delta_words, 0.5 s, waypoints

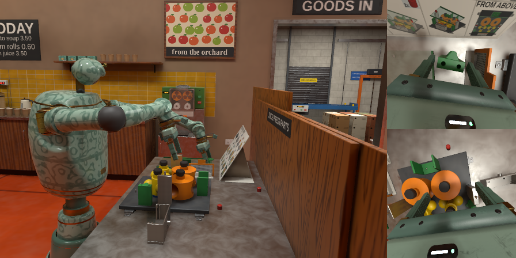R -66 315 1186, 33 94 -4, -8 -1 -100, 108. L 102 482 1655, 33 94 -9, -29 1 -96, 76. Base. Camera 1418, 0 17 99, 100 -2 0

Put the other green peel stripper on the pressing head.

R right 0 L right 0 tipaway 0 close 31 B500500500
